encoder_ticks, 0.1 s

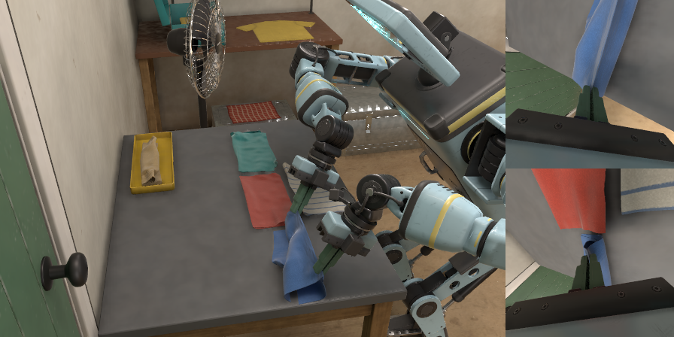R joints 141 2 -103 97 -111 64 10, 532 126 831, 49 27 -83, -86 0 -51, 2. L joints 133 73 -94 126 67 -73 -33, 533 340 832, 52 2 -85, -85 -1 -52, 2. Torso joints 254. Base. Camera 789 1066 1554, -13 -84 -53, -99 17 -2
3655,2066,876,3157,789,2771,2165,2,3558,2881,983,3478,2808,1215,1670,2,254,0,0,2048

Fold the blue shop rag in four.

3665,2033,846,3193,742,2810,2252,4,3527,2922,970,3542,2732,1246,1715,4,253,0,0,2048
